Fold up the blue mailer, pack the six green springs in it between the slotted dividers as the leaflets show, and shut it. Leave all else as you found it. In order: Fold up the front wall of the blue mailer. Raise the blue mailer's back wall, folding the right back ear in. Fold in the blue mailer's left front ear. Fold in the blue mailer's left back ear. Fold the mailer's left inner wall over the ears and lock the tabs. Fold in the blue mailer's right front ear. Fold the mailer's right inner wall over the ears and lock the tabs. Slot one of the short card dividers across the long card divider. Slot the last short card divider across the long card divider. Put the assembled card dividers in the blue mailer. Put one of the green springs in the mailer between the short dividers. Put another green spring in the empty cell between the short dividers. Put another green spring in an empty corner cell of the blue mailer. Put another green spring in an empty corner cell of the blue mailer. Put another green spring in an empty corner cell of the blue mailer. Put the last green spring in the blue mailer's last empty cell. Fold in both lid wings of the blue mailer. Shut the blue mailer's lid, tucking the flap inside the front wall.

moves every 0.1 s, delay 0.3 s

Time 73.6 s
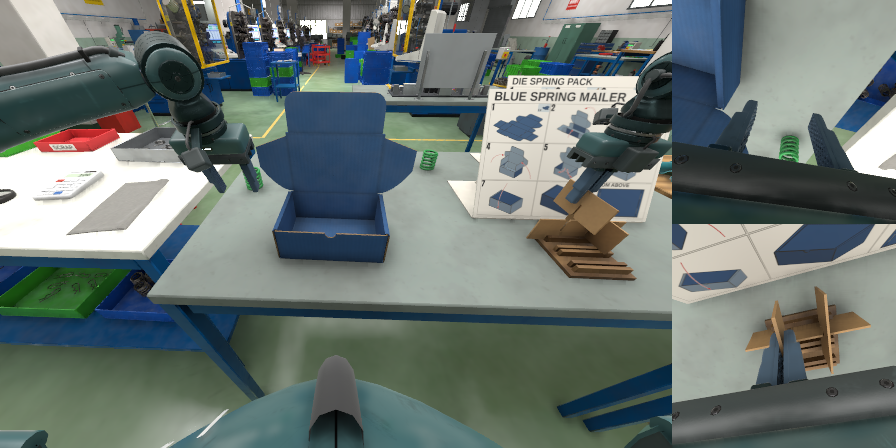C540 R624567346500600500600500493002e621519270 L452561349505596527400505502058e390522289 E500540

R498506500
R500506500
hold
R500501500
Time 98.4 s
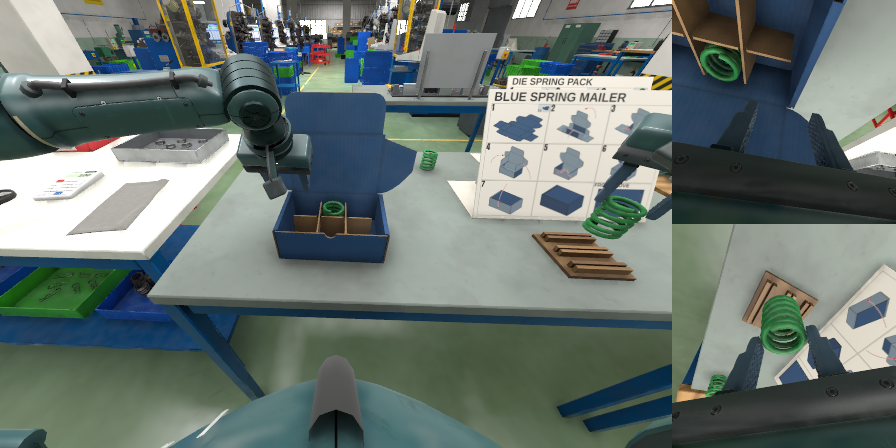C540 R612553322521596519434500575049e632528247 L474561351504586550400500507057e405518298 E500540

R430496508500486500500e478473533 L469499497
R432500509500487501500e474475533 L485500499
R432501509500487501500e470476534
R431501508500487501500e466477535
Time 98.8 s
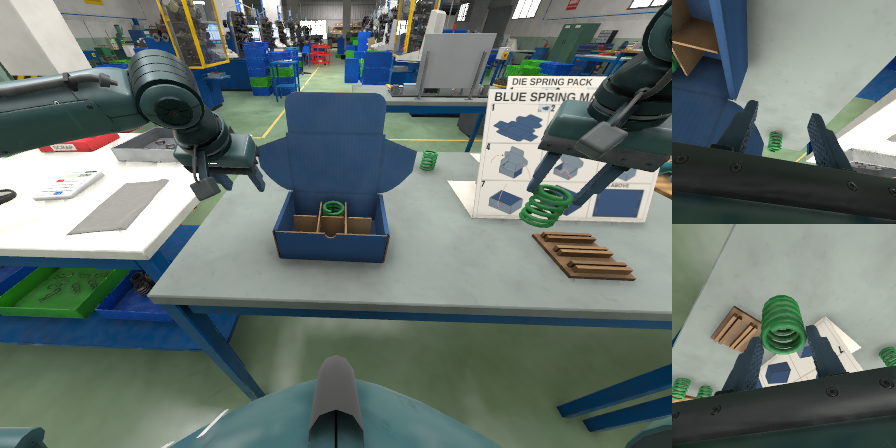C540 R583550325518596522420500561049e626517258 L453560349504587550400501506057e388521286 E500540

R430502508500486501500e462480535
R431502508500486501500e458483534
R430502508500486500500e454486533
R431501508500487500500e451489531
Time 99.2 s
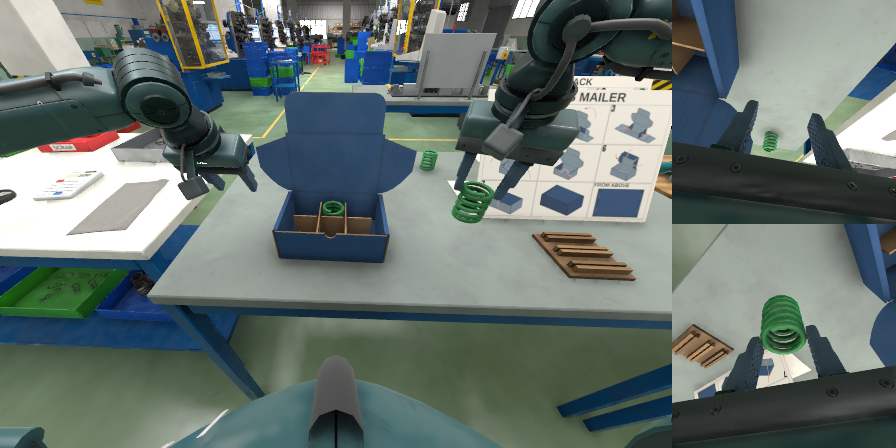C540 R555551329513596525410500544049e613506273 L451560349503587550400500506057e385522283 E500540

R430502508500487501500e448492528
R431502508500487501500e448495525
R434502507500487501500e448498521
R444501506501489501500
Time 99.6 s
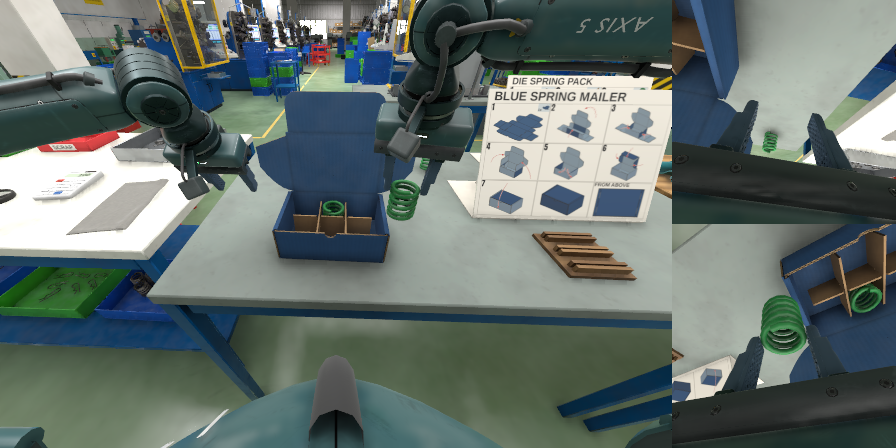C540 R526552332508596527403501526049e594500287 L451560349503587550400500506057e385522283 E500540

R460501505501492501500
R478500503
R492499502500498500500
hold
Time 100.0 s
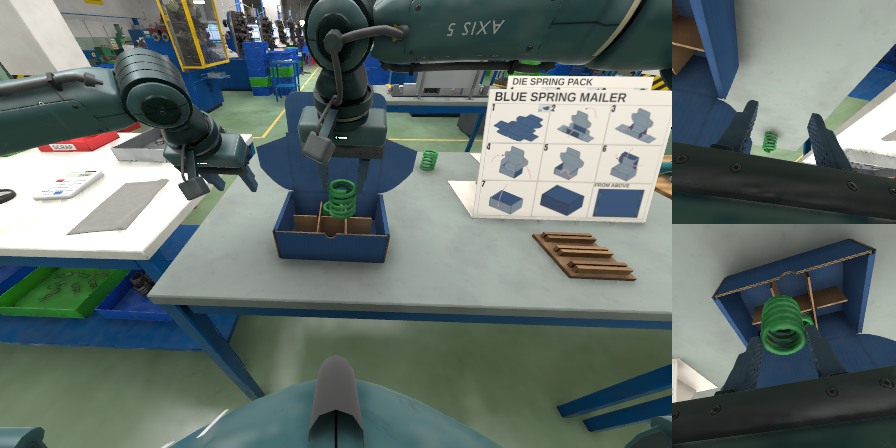C540 R501553335503596528400500509049e573499296 L451560349503587550400500506057e386522283 E500540

hold
R502511503500501500500
R503523505
R503527505500501501500 L500500500
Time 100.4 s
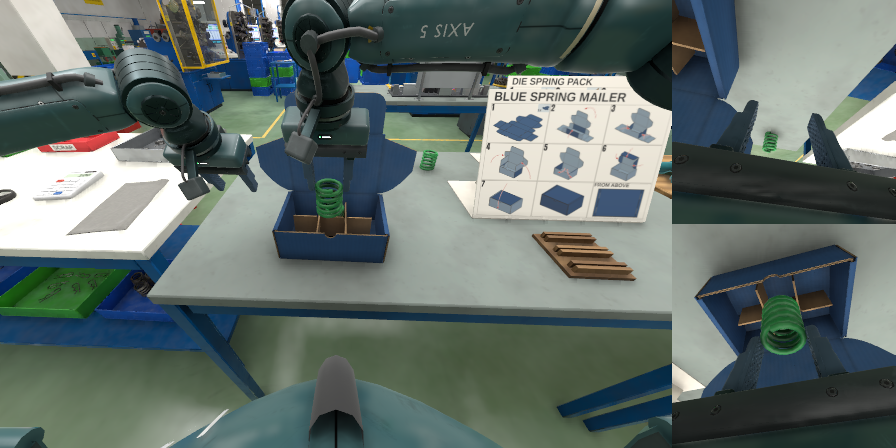C540 R497553335502596528400500506049e568499297 L451560349503587550400500506057e385522283 E500540

R501523502
R500513500500500500500
hold
hold
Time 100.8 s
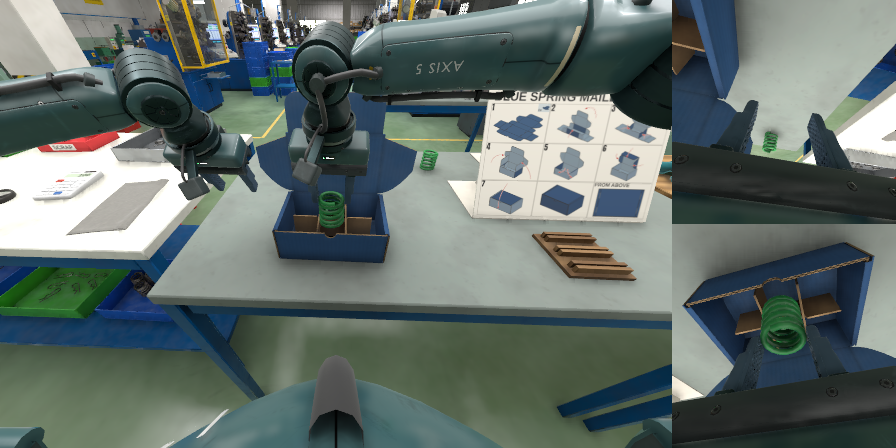C540 R498562337501596528400499507049e569503299 L451560349503587550400500506057e385522283 E500540

hold
R500507500
R500516500
R500522500
R500522500e498506503
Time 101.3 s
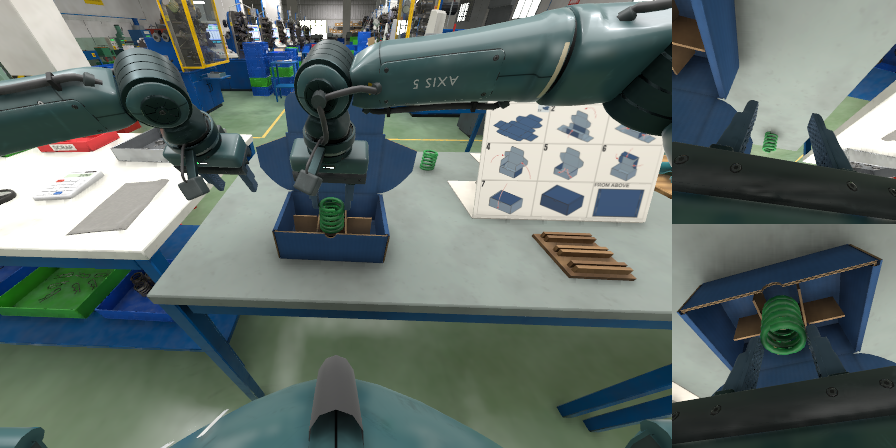C540 R498564337502596528400500507049e569504300 L451560349503587550400500506057e385522283 E500540

R500519499
R500515499
R500508500
hold
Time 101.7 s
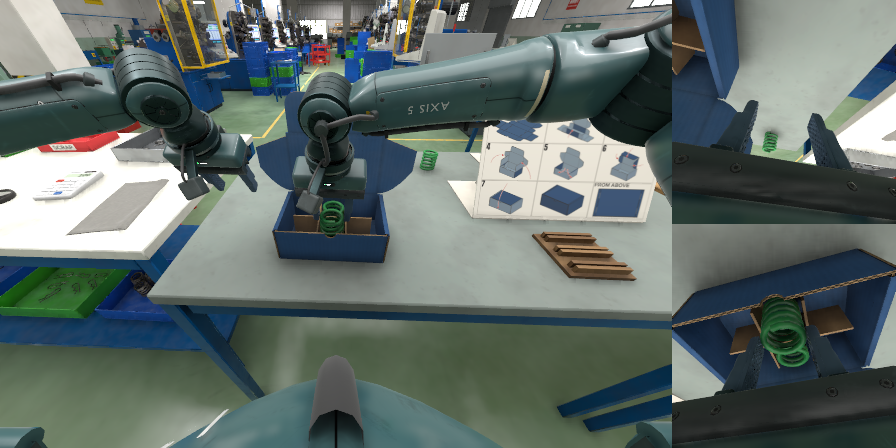C540 R498573337502596528400500507049e569507302 L451560349503587550400500506057e385522283 E500540

hold
R500499500
hold
hold
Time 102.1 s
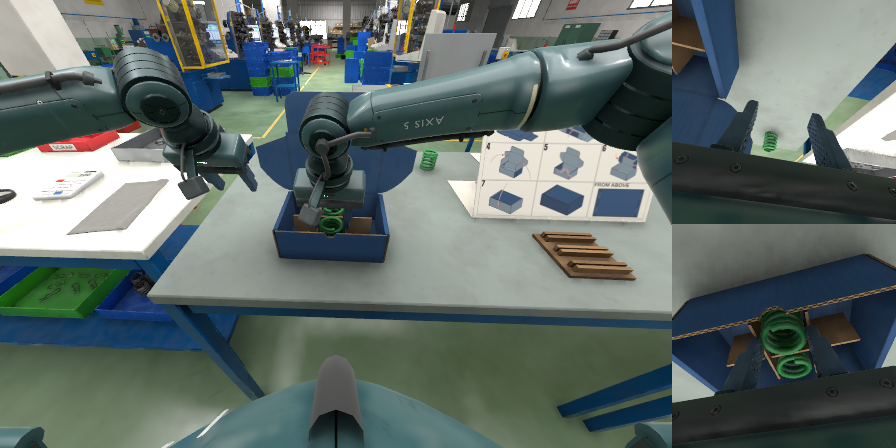C540 R498576337502596528400500507049e569508302 L451560349503587550400500506057e385522283 E500540

hold
R500500500500500500510 L491491502500499500469
R500500500500500500508 L480482505500498500500
L468470508500496500500
R500499500 L459462510500494500500
R500490500 L455458511500493500500
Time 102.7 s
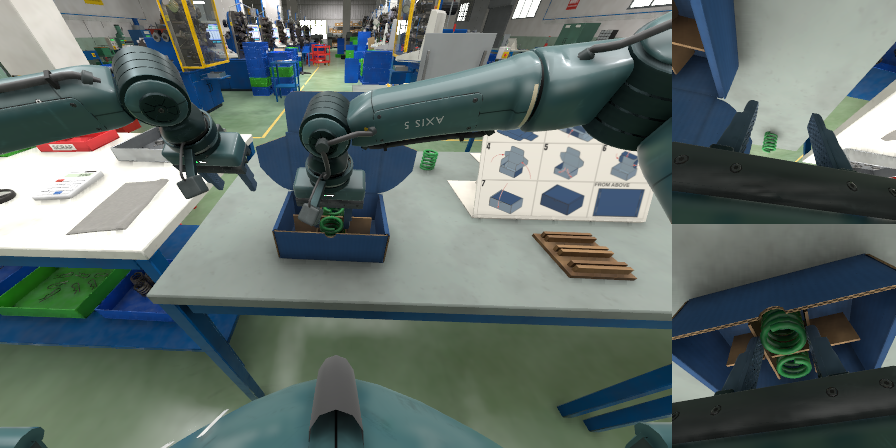C540 R498576337502596528400500507050e569508302 L450559350503587550400500506053e385521283 E500540

R501482500 L458460510500494500500
R501486500 L474475506500496500500
R500495500 L490491503
hold
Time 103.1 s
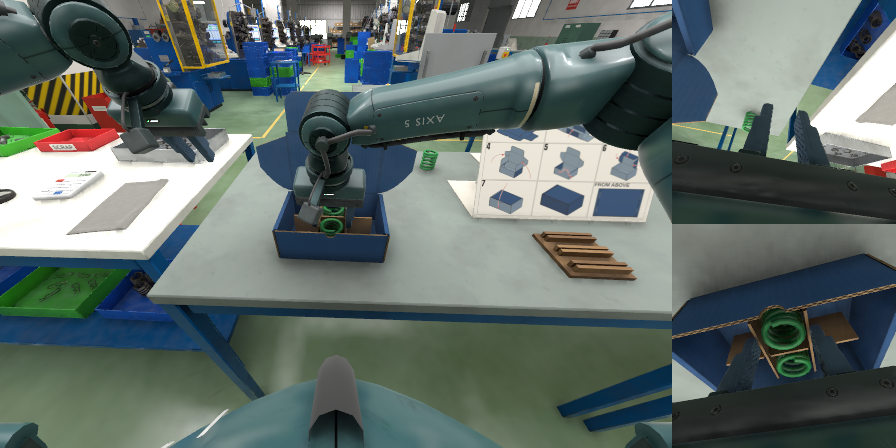C540 R498575337502596528400500507057e569508302 L434544354500587550400501498026e382519278 E500540

hold
hold
R500500500
R500490500500500500469 L491491502500498501500e501494498
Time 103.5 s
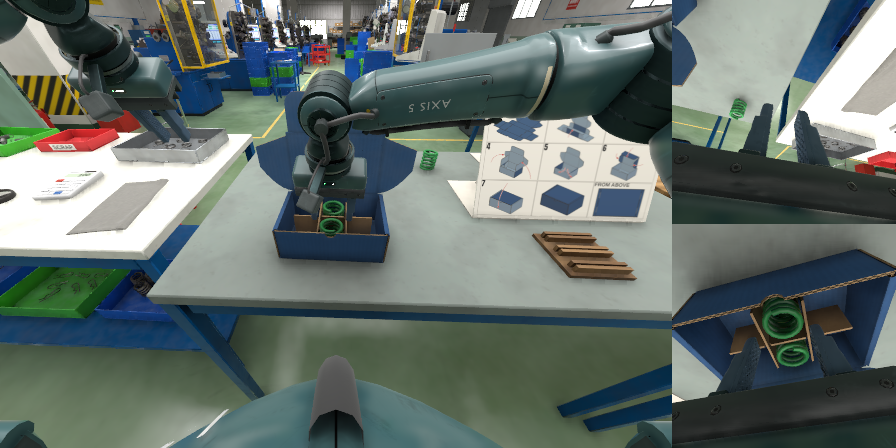C540 R498571337502596528400500507057e569506301 L427537356498587550400501495026e381518277 E500540

R500472500 L473474507500496501500e502489496
R500468500 L459460510500494500500
R500482500 L454457511500493499500
L461463510500494500500
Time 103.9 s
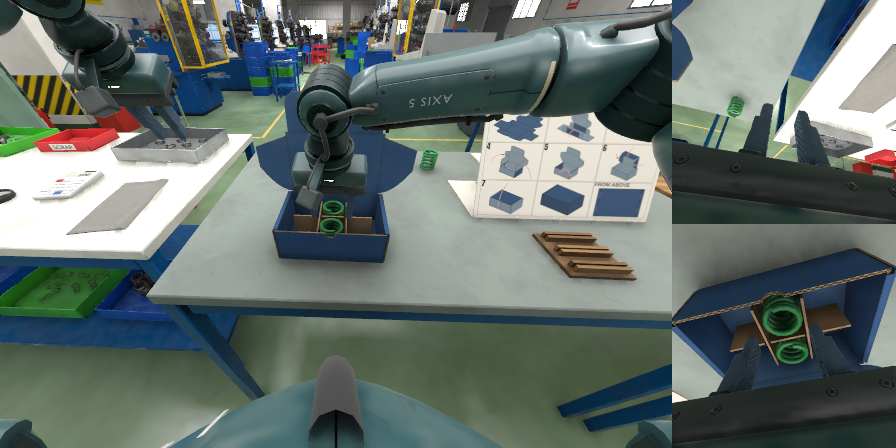C540 R498568337502596528400500507051e569506301 L424535356496587550400500493026e382517276 E500540

R500500500 L470472507500496501500
L481482504500497501500
L491492502
hold
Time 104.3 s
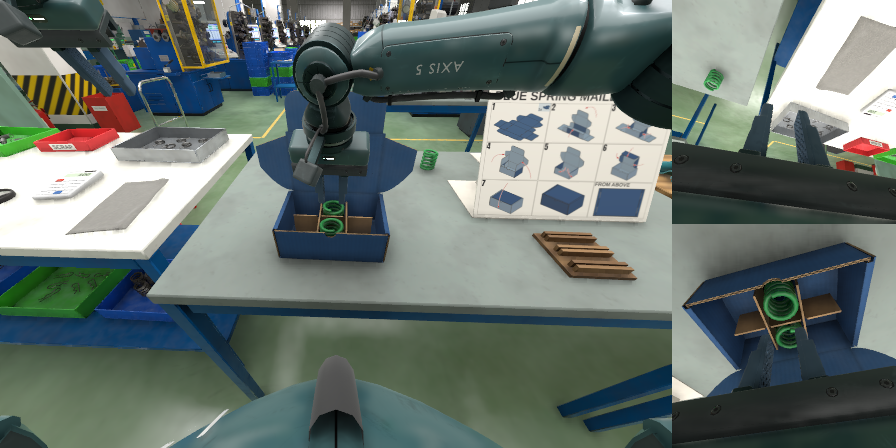C540 R498561337502596528400500507026e569502299 L407518361493587549401501485026e384512276 E500540

hold
hold
B501500496
B504498485
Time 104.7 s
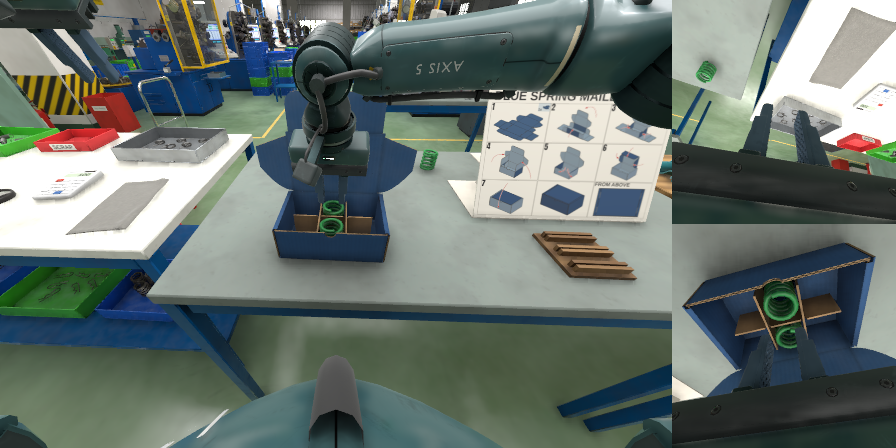C540 R498561337502596528400500507026e569502299 L403514362491587549402500483026e386510277 E500540

B509496470
B514494454
R501501501 B517492441
B519491433
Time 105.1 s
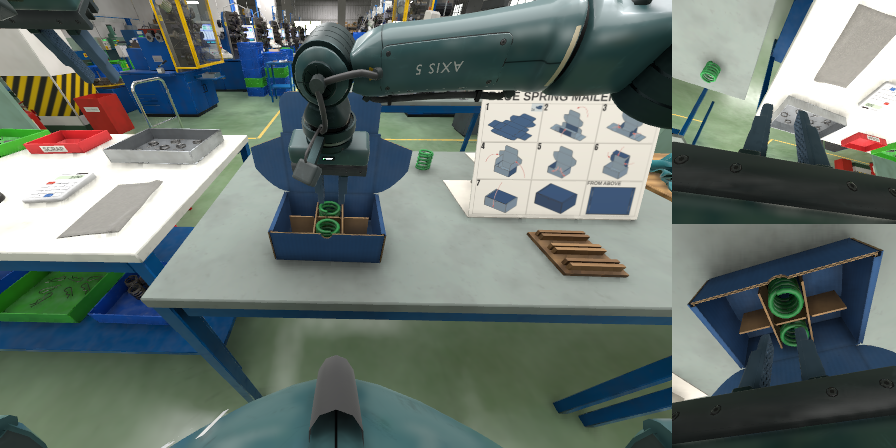C540 R498561337502596528400500507026e568502300 L403515362491587549402500483026e385510276 E500540

B520490430
B520490429
B518491434
B516492441
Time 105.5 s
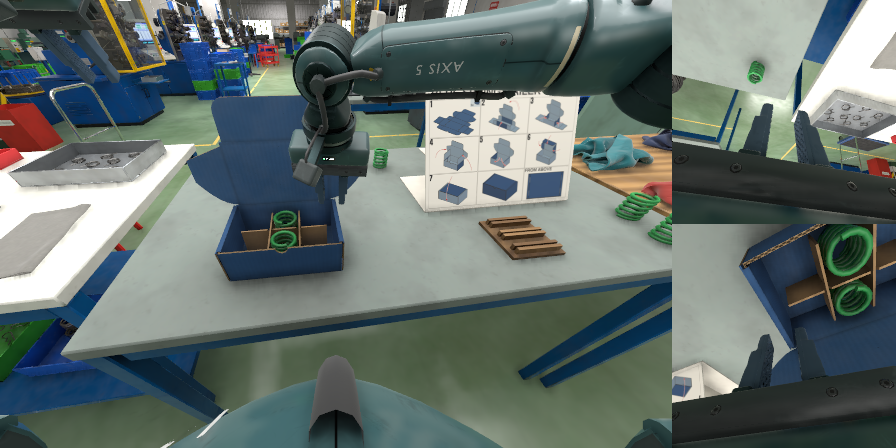C540 R498561337502596528400500507026e567502300 L403515362491587549402500483026e384510273 E500540

B513494454
B509496468
B505498484
hold
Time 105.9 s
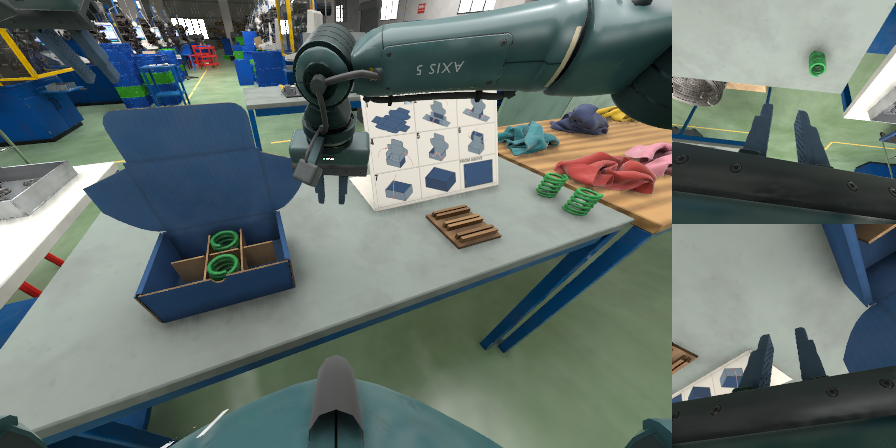C540 R498561337502596528400500507026e567502300 L403515362491587549402500483026e384510274 E500540

hold
hold
hold
R513501503501501500500 L491510503500499500500
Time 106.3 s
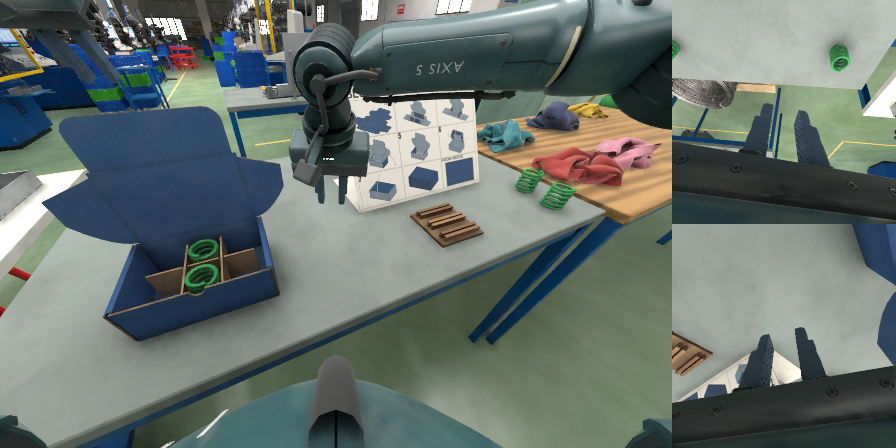C540 R498561337502596528400500507026e569503299 L403515362491587549402500483026e386510277 E500540

R529501506501503500500 L481522506500497500500
R547502511502506499500 L469535509500496500500
R559503513502507499500 L461543511500495500500
R565503514503507499500e547505483 L457548512500495500500
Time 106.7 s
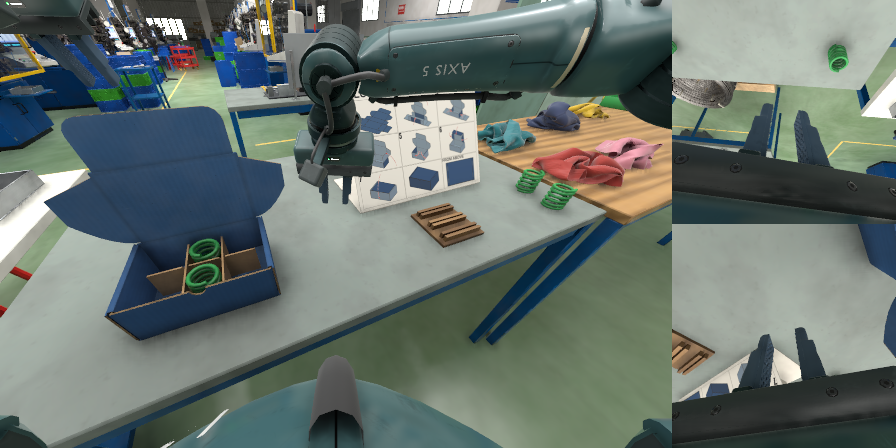C540 R502561338502596528400500508026e571503299 L401517363491587549402500482026e385510277 E500540

R565503514503507499500e544505480 L457548513500495500500
R564502514503507498500 L457548512500494500500
R566503515502507498500 L456549512500494501500
R565503515502508498500 L458548512501494501500
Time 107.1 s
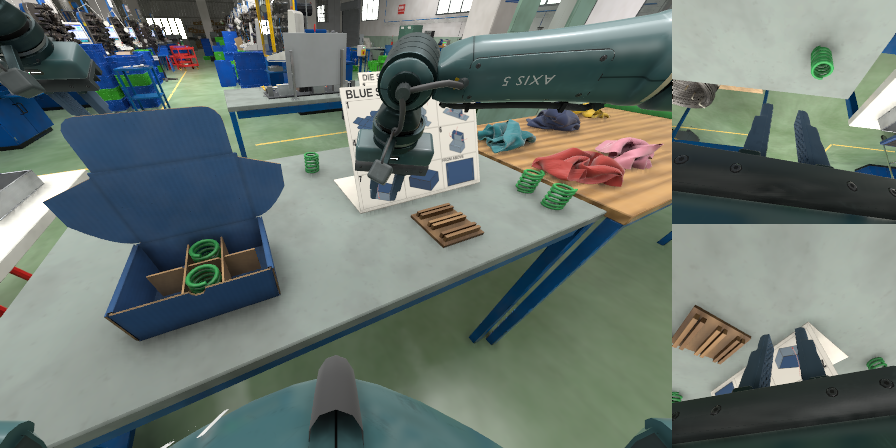C540 R526563343506595532402500518026e589505294 L385536368487587548403500475026e380519275 E500540

R565503514503508499500 L458546512501495500500e499513503
R565503514503507499500 L465538509500496500500
R565502514503507498500e524510477 L476526507500497500500
R566503514503508498500 L488514504
